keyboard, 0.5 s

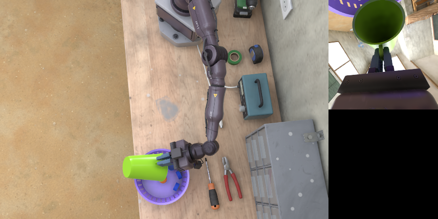R -17 1250 90, -89 39 -22, 15 -21 -97, 7. Camera 1447, -1 98 21, 100 1 0

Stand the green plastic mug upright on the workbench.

> a62 r28 w13 i4 e1 l30 x7
